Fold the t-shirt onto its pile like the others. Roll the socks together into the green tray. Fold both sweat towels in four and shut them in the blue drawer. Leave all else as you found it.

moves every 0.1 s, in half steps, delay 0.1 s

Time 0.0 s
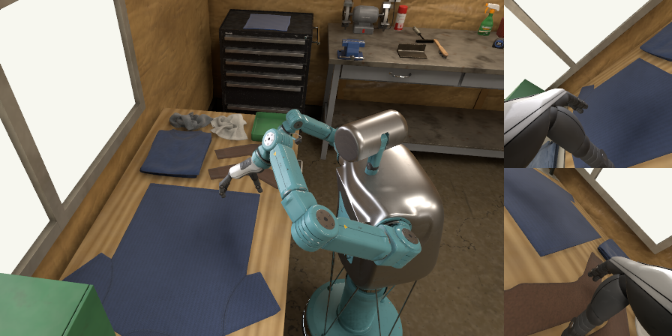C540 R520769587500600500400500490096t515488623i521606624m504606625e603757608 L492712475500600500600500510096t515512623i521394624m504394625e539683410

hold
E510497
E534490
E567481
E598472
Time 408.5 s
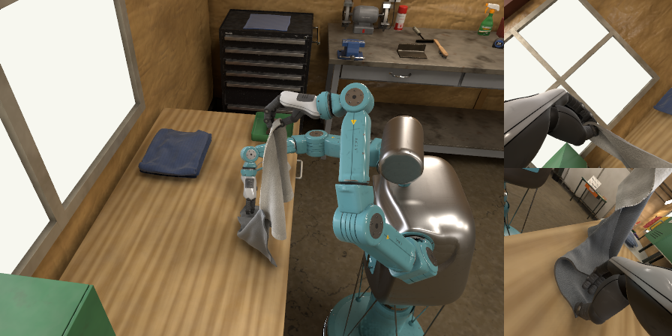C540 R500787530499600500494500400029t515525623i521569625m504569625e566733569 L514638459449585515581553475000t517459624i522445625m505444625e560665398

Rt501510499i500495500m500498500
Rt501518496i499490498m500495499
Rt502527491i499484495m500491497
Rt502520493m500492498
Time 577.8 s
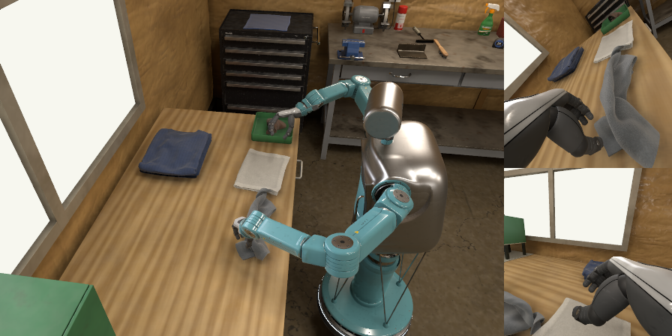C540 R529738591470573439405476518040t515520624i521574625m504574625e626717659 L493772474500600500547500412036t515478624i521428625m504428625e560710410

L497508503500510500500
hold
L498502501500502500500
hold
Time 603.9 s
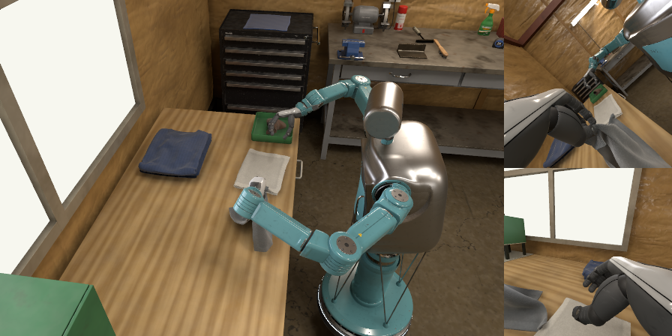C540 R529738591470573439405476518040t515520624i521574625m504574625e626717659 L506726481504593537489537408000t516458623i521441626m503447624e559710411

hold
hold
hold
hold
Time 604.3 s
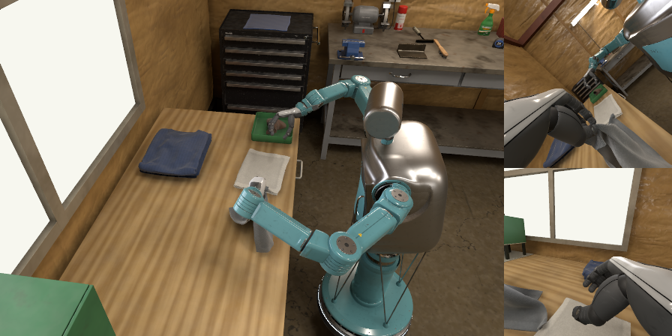C540 R529738591470573439405476518040t515520624i521574625m504574625e626717659 L506726481504593537489537408000t516458623i521441626m503447624e559710411

hold
hold
hold
hold
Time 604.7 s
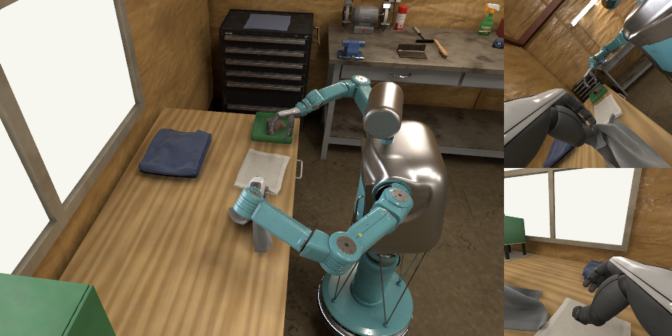C540 R529738591470573439405476518040t515520624i521574625m504574625e626717659 L506726481504593537489537408000t516458623i521441626m503447624e559710411

hold
hold
hold
hold
hold
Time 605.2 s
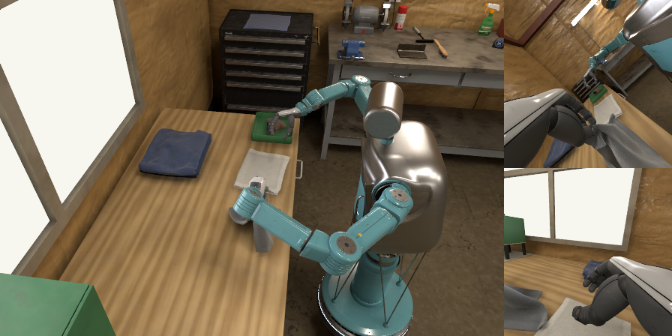C540 R529738591470573439405476518040t515520624i521574625m504574625e626717659 L506726481504593537489537408000t516458623i521441626m503447624e559710411

hold
hold
hold
hold
hold
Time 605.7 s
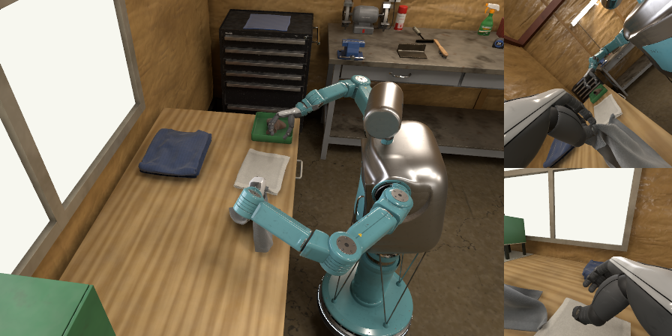C540 R529738591470573439405476518040t515520624i521574625m504574625e626717659 L506726481504593537489537408000t516458623i521441626m503447624e559710411

hold
hold
hold
hold
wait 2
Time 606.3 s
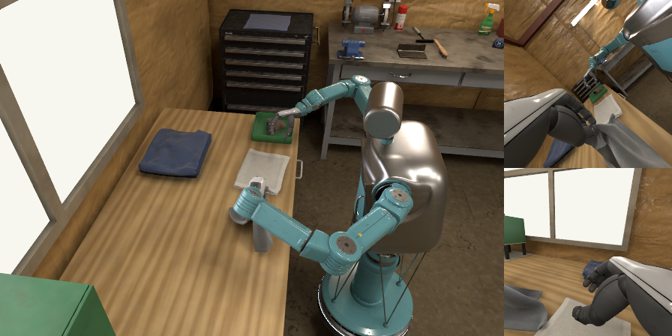C540 R529738591470573439405476518040t515520624i521574625m504574625e626717659 L506726481504593537489537408000t516458623i521441626m503447624e559710411

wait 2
R496500495504500499500
R489500487509500497500i500501500m500499500
R476498474517500494500i500500501
R468498462525500491500t500501500i500499500
R460500452532498489500t501504500i500498500m500499500e403468477
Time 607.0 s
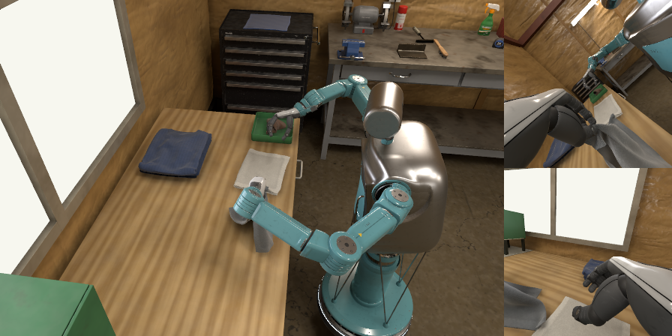C540 R527738588471578444404477517040t515520624i521575625m504574625e620716658 L506726481504593537489537408000t516458623i521441626m503447624e559710411

R456502447534498488500t500501500e391462461
R455504444536498488500t500504500i500497500m500498500e393460453
R455506444534498488500t500499500i500501500m501500500e397458441
R458508445532498489500t500499500i500499500
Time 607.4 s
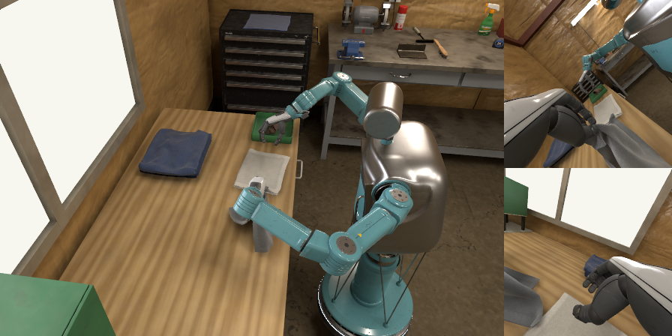C540 R519739578479591464402482510035t515522624i521572625m504572625e598709651 L506726481504593537489537408000t516458623i521441626m503447624e559710411

R458510445528498490500t500499500m500499500
R458512445526496489500i500499500m500499500
R459514444524496490500
R462516445520496491500
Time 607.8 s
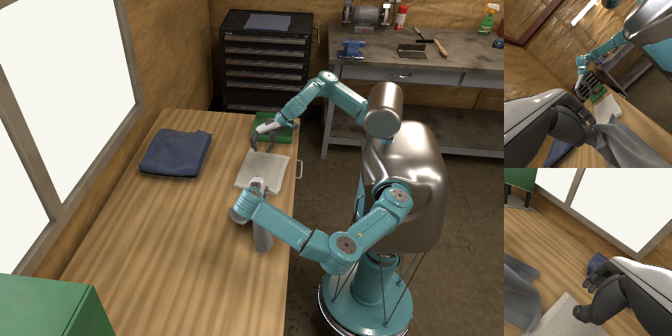C540 R510741568488598484401489505035t515522624i521572625m504572625e580702636 L506726481504593537489537408000t516458623i521441626m503447624e559710411

R462516445518496492500
R461518448514496491500
R463520447509496490500e461496431
R465522447506496492500
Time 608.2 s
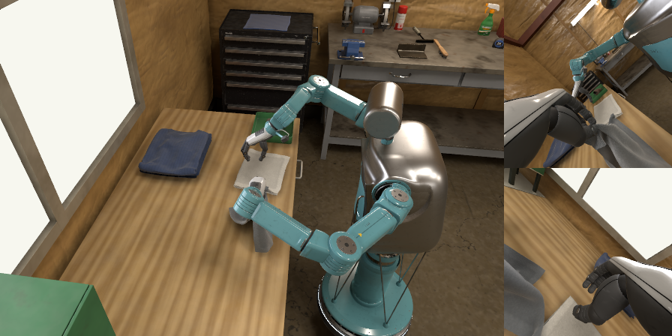C540 R502745557496600497400496501035t515522624i521572625m504572625e568700620 L506726481504593537489537408000t516458623i521441626m503447624e559710411

R465522449504494492500
R465530449501494491500
R465536449501494491500
R467542448500494494500
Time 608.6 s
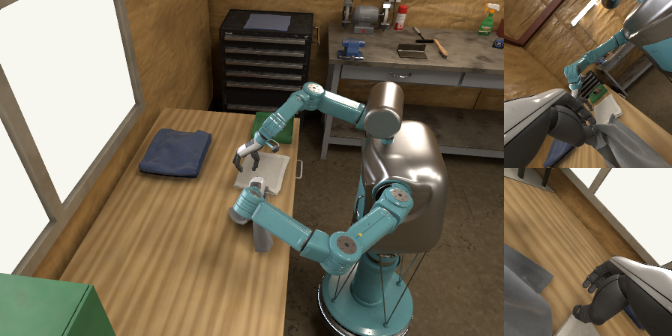C540 R495750546503600500400503497035t515522624i521572625m504572625e561702606 L506726481504593537489537408000t516458623i521441626m503447624e559710411

R470548449500494494500
R470554449499494492500
R472558448500494494500
R473554452501494496500
